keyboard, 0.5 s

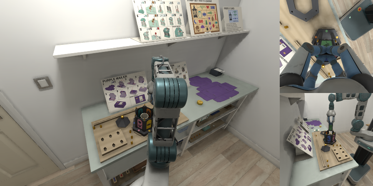R 97 493 585, 0 100 0, -73 0 -69, 5, tips 0 -12 156, 11 0 158, 0 12 157, -12 0 157. Base. Camera 752, 0 58 81, 100 0 0

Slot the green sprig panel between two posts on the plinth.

> d1 f24 s1 q1 x5 middle 0 0 1
